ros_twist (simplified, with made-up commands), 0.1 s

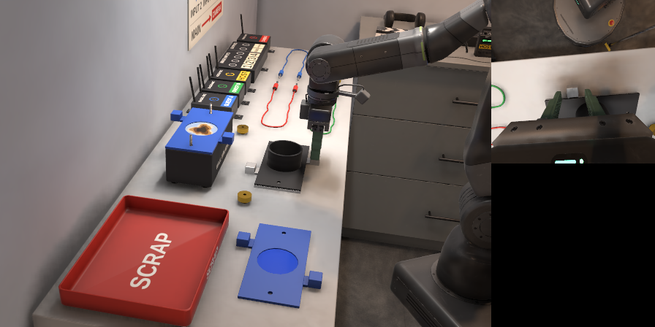R 342 268 887, 0 0 -100, -86 52 0, 44. Base. Camera -682 848 1483, 81 -32 -48, -35 -94 5

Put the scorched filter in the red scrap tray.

twist: {linear: {x: 0.002, y: 0.047, z: 0.191}, angular: {x: 0.00, y: 0.00, z: 0.00}}
gripper: {position: 0.045}
cmd_vel: {linear: {x: 0.000, y: 0.000}, angular: {z: 0.00}}
